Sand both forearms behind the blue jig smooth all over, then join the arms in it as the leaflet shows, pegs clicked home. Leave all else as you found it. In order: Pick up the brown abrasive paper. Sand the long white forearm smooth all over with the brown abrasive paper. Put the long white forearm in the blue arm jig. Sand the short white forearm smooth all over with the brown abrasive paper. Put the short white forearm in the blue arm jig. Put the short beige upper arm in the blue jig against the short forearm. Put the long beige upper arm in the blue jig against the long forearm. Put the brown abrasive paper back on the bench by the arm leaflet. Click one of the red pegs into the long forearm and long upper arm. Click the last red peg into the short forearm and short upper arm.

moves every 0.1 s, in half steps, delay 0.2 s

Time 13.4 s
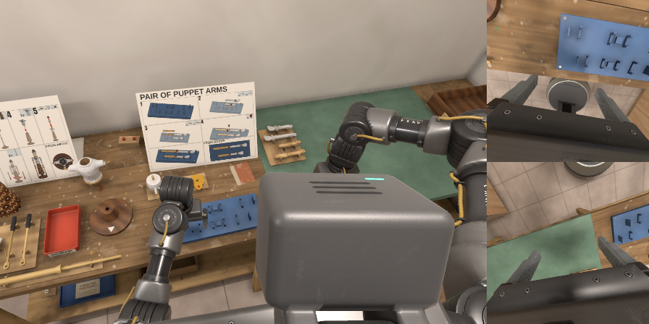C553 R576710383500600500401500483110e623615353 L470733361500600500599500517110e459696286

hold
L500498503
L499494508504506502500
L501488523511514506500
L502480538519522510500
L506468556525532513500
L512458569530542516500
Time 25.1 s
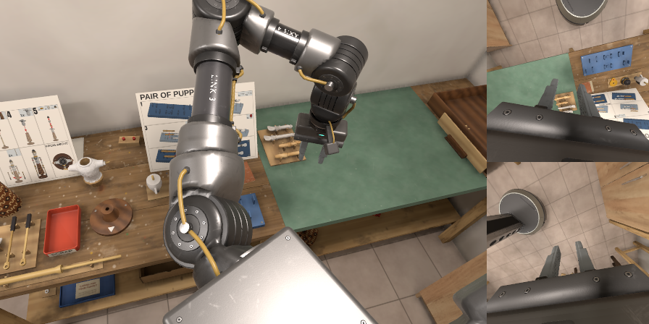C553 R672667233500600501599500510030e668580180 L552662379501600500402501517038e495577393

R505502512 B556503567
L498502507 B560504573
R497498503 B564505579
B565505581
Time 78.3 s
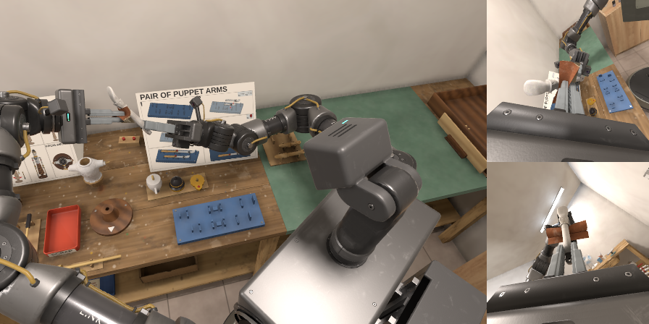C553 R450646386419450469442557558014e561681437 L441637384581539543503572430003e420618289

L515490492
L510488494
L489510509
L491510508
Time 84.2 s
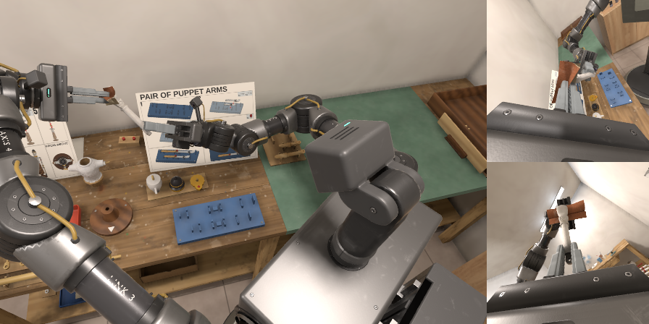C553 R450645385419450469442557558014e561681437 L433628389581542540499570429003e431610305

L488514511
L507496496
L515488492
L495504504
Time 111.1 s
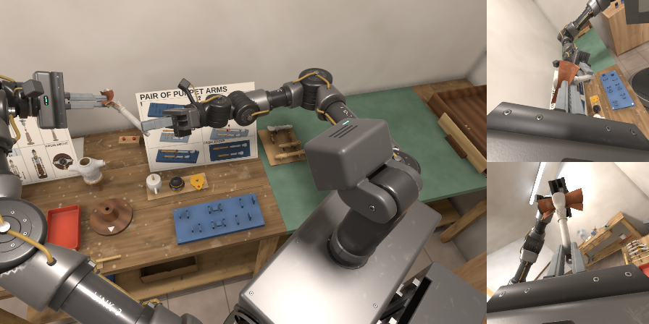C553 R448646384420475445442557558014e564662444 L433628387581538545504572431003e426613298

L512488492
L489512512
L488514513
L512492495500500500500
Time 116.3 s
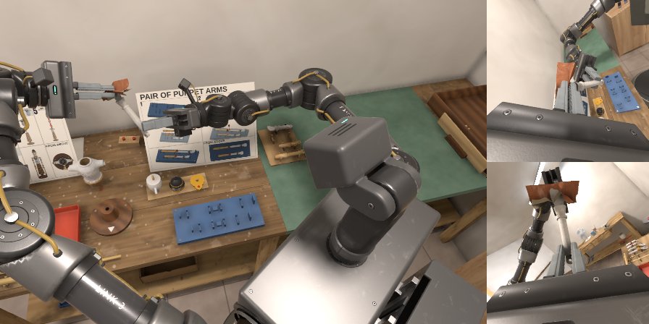C553 R449646384420475445442558558014e564662444 L437625391581538545504573431002e428612301

L512492495
L491512511
hold
L501506507
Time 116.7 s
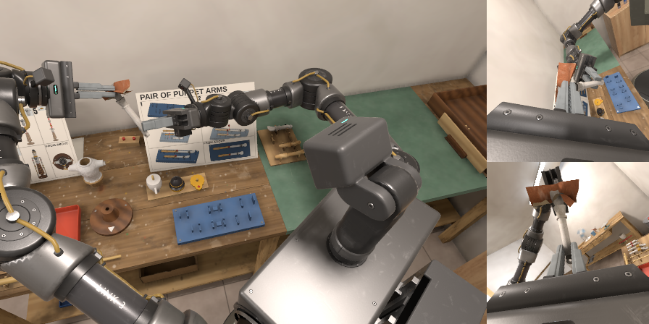C553 R449646384420475445442557558014e564662444 L437625391581538545504573432002e428612302

L509494498
L509494492
hold
hold
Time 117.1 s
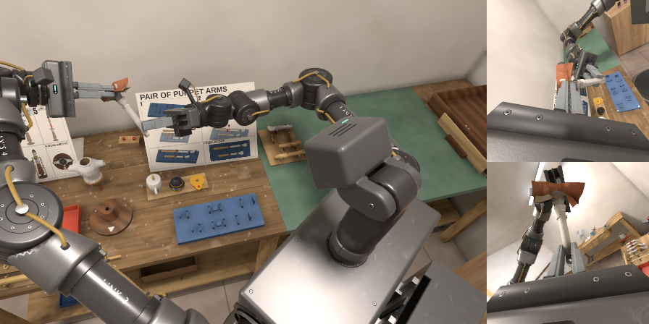C553 R449646385420475446442558558014e564662444 L436626392581538545504572431002e428612302

hold
hold
hold
hold
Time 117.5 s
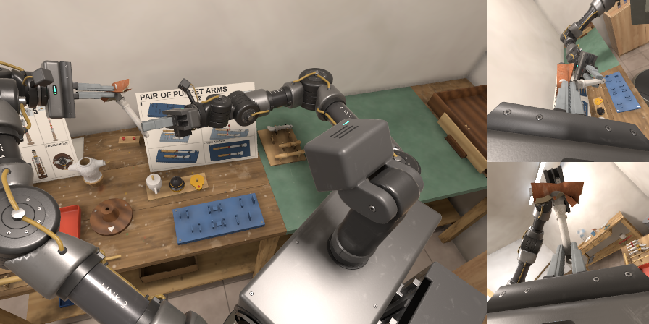C553 R449646384420475445442558558014e564662444 L436626392581538545504573431002e428612302

hold
hold
hold
hold
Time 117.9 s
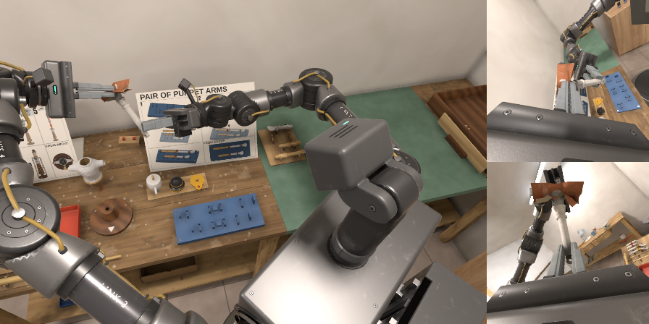C553 R449646384420475445442558558014e564662444 L436626392581538545504573431002e428612302

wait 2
L498502501
L495502504
L494500505
L494496502
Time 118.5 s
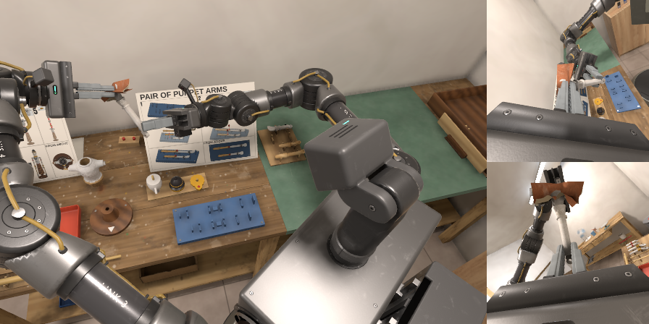C553 R449646384420475445442558558014e564662444 L436626392581538545504573431002e429612302

L493492501
L489488499
L487486501
L486484502
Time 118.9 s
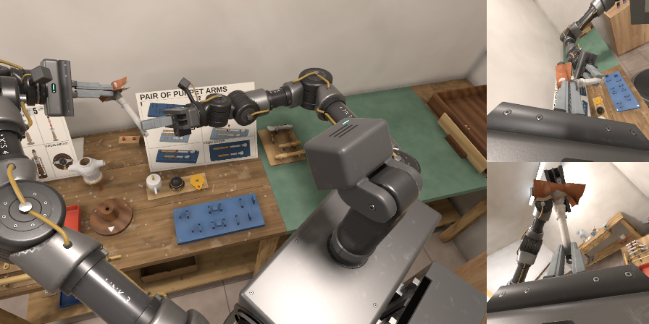C553 R448645385420475446442558558014e564662443 L435625392581539544503572431002e430612304

L484482500502498499500
L482478500
L480476499
L480476499
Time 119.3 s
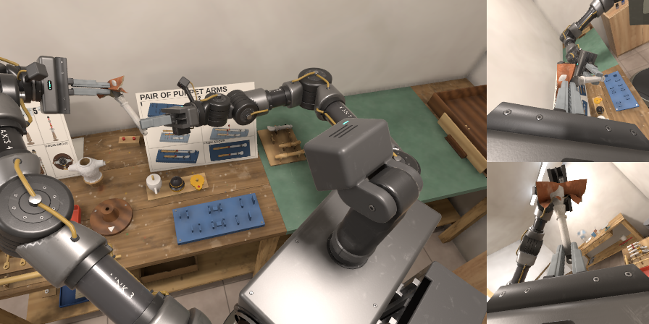C553 R448644385420474446442557558014e563661443 L434624393582539543503571430003e432612307

hold
L489486499
L490486498
hold
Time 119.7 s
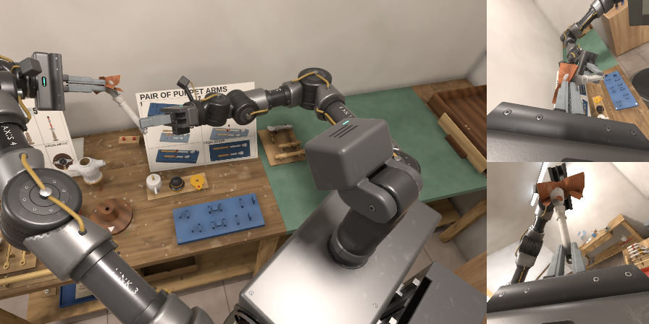C553 R448644385420473446441556558014e563661443 L432622393581539543503571430002e433612309

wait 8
R507518496502496493500 L481490485
L473494473
R505518496505496493500 L467502460506496498500
R503516495506494492500 L472512456506496498500
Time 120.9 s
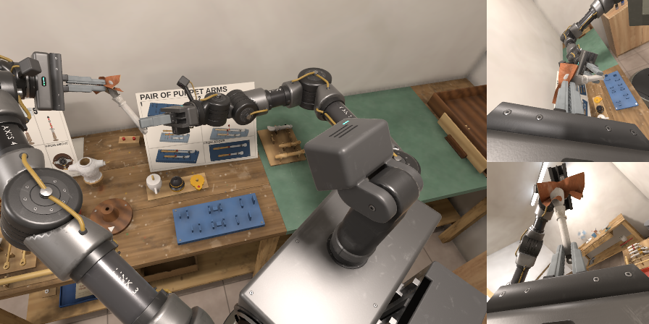C553 R448644385421474445441557558014e563661443 L431623391581539543503571430002e431612307

R505514496506494492500 L483524456505496496500
R506512500506494492500 L501536462503496497500
R505508503505496493500 L522548470503498497500
R502504506505496493500 L536554477
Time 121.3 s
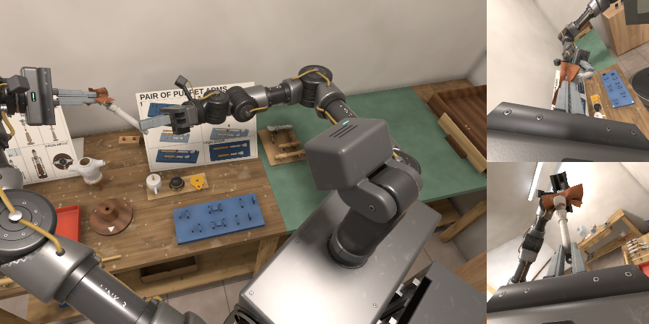C553 R448645383421479442442557558014e563658444 L428627384581537545505573432002e424613295

R497494505 L546556483
R493488501502500499500 L550550493
L547542502496504501500
R491484502 L541532507
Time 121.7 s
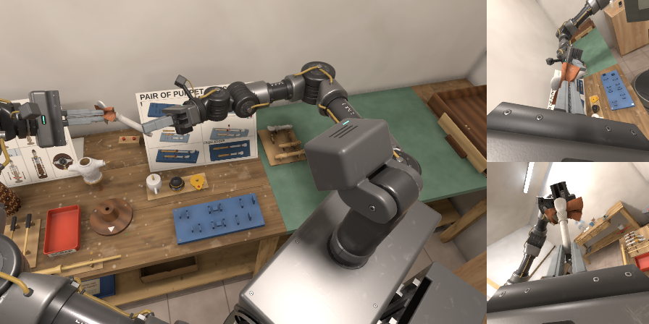C553 R449648384423485438443558558014e565656444 L432635380580534549508575434002e417620284

L533526508
R493480501497502505500
hold
hold
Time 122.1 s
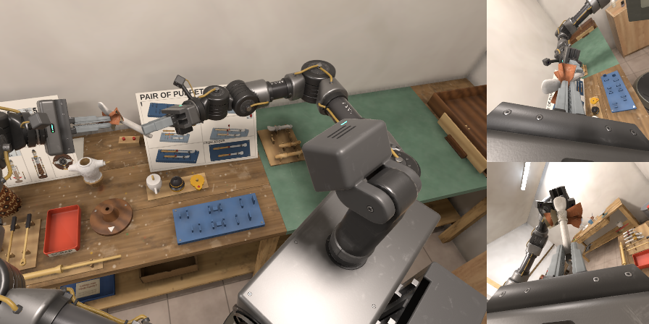C553 R449648383423487438443558558014e565656445 L434637379580533550510575435003e416623282

R494480502
hold
hold
R482480495 L520518501
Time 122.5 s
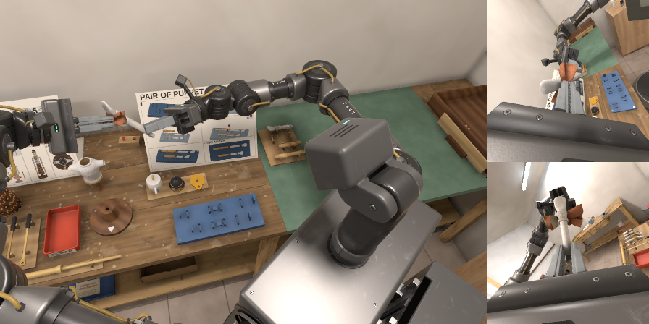C553 R450648384423486437443558557014e565656445 L436638381580534549509575434002e416623283

hold
hold
hold
R487480498 L518514503496504501500
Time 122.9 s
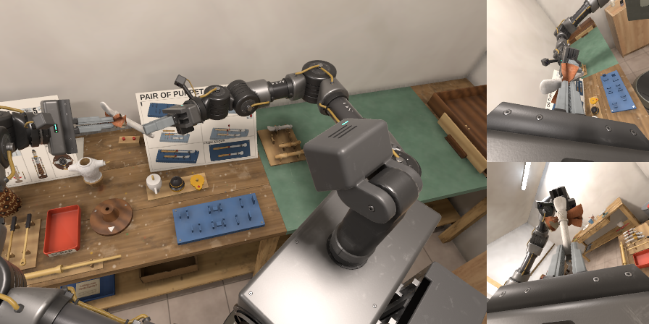C553 R450648384423487437443558557014e565656445 L436638380580534549509575435002e416623283

L513510502497504500500
L507504502
R489482499 L503500503499502498500
L500498503499500498500
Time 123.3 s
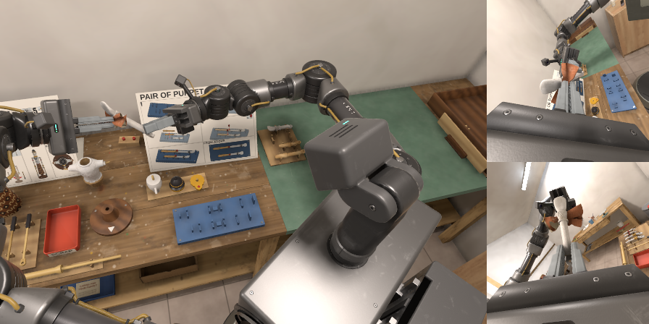C553 R449648384423486437443558558014e565656444 L435637380580533550509575435002e416623283

L497496500
L494492500502500499500
L487488498503498497500
L489490499
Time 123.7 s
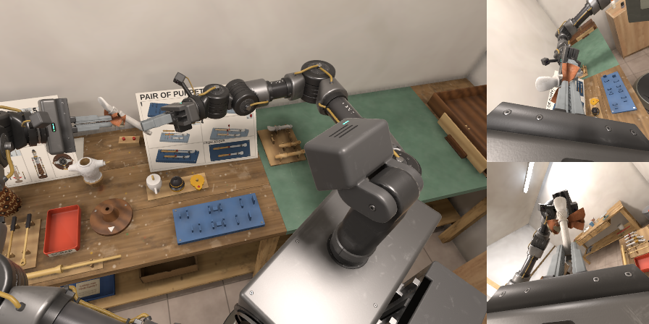C553 R448646384423484438442558558014e564656444 L434637380581532549510575434002e417622283

L492492499502498499500
hold
L499498498
hold
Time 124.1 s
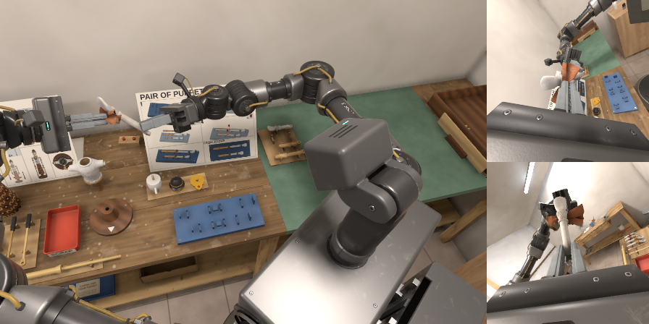C553 R448646384423484439442558558014e564656444 L432635380581531551512576436002e416623283

hold
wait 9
L499498498
L496494495502498499500
L495492494503498497500
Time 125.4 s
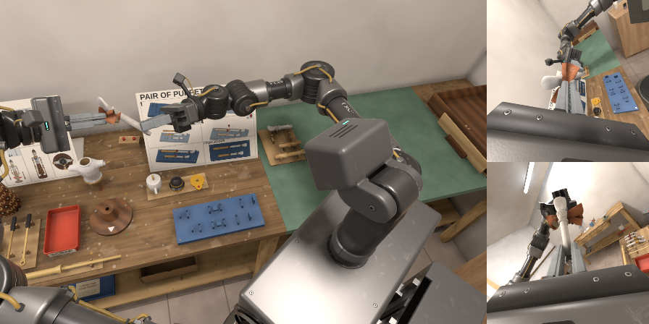C553 R448646384423484439442558558014e564656444 L432635380580530551512576436002e416623283

L493492495
L490492498502498499500
L492492499502498499500
L492490499502498499500
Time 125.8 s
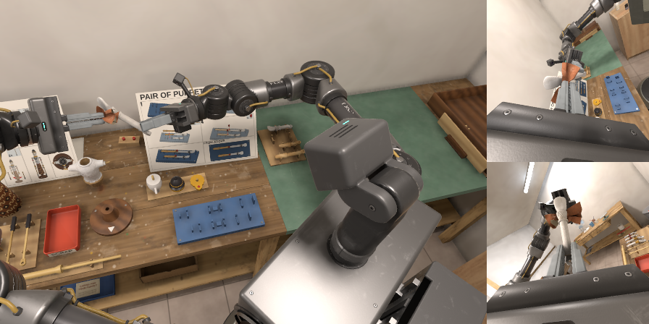C553 R448646384423484439442558558014e564656444 L431633379580529552513577437002e416623282

L492490499
L490490498502498499500
L492492499
L492492499503498497500
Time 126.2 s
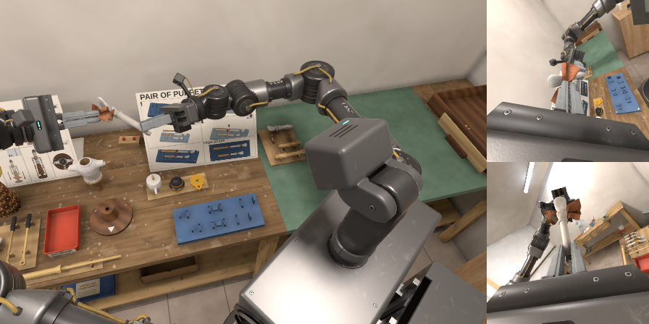C553 R448646384423484439442558558014e564656444 L429632379580528553515577438002e416622282

L492490499
L492490499
L492490499502498499500
L492492499
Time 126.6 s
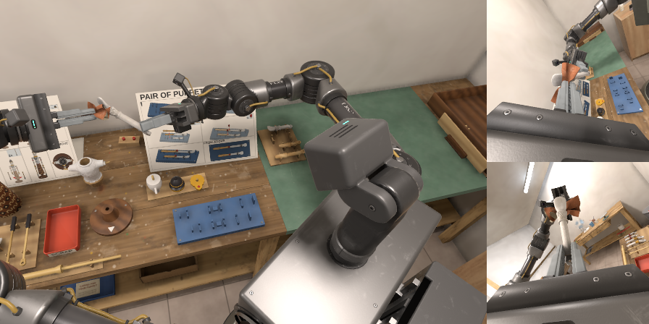C553 R448646384423484439442558558014e564656444 L427630379580526555516578439002e416622282

L492492499
L492492499502498499500
L492490499
L493492498502498499500
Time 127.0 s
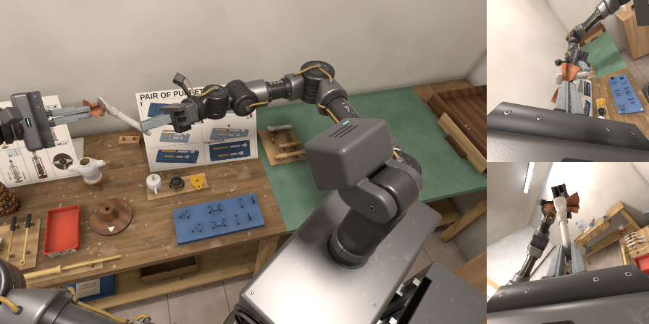C553 R448646384423484439442558558014e564656444 L426628379579525555517578440002e416622282

hold
hold
L500500500
hold
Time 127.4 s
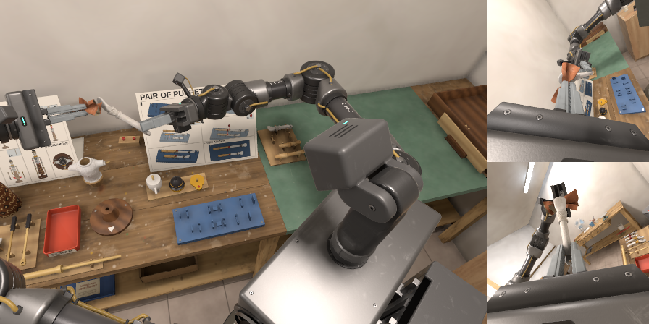C553 R448646384423484439442558558014e564656444 L425627378579524557519578441002e416622282

L497500500
L477494483
L457496466498500501500
L466546464489500518500
L495612473476500534500
